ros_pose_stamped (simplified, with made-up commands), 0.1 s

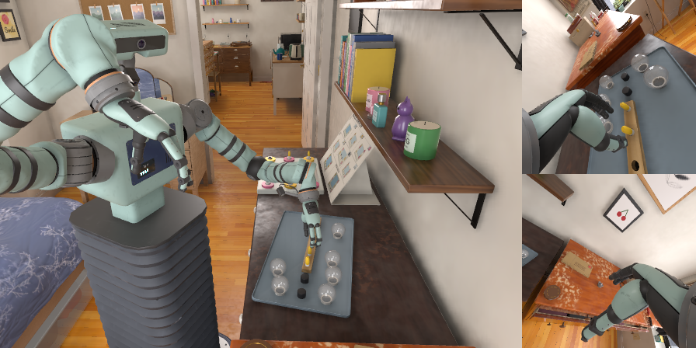R 452 -331 494, 0 0 -100, 100 0 0, 81, tips 13 -10 103, 18 89 104, 3 90 105. L 511 162 77, 0 0 -100, -69 72 0, 44, tips 12 -11 105, 18 -67 105, 4 -67 105. Base. Camera 811 -661 713, -44 79 -43, 88 48 -2
right_pose: {position: {x: 0.4521, y: -0.3307, z: 0.4936}, orientation: {x: -0.706, y: -0.708, z: 0.001, w: 0.001}}
right_gripper: {position: 0.0806}
right_thumb: {thumb_x: 0.0126, thumb_y: -0.0104, thumb_z: 0.1033}
right_index: {index_x: 0.0178, index_y: 0.0890, index_z: 0.1043}
right_middle: {middle_x: 0.0034, middle_y: 0.0896, middle_z: 0.1053}
left_pose: {position: {x: 0.5106, y: 0.1619, z: 0.0766}, orientation: {x: 0.374, y: -0.927, z: 0.000, w: 0.000}}
left_gripper: {position: 0.0437}
left_thumb: {thumb_x: 0.0122, thumb_y: -0.0109, thumb_z: 0.1048}
left_index: {index_x: 0.0182, index_y: -0.0675, index_z: 0.1052}
left_middle: {middle_x: 0.0038, middle_y: -0.0669, middle_z: 0.1053}
base: {forward: 0.0000, left: 0.0000, turn_left: 0.000}

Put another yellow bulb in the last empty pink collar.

right_pose: {position: {x: 0.4528, y: -0.3311, z: 0.4932}, orientation: {x: -0.707, y: -0.708, z: 0.001, w: 0.002}}
left_pose: {position: {x: 0.5113, y: 0.1628, z: 0.0751}, orientation: {x: 0.375, y: -0.927, z: 0.000, w: 0.000}}
left_gripper: {position: 0.0398}
left_thumb: {thumb_x: 0.0132, thumb_y: -0.0149, thumb_z: 0.1048}
left_index: {index_x: 0.0182, index_y: -0.0645, index_z: 0.1053}
left_middle: {middle_x: 0.0038, middle_y: -0.0639, middle_z: 0.1053}
base: {forward: 0.0001, left: 0.0000, turn_left: 0.000}
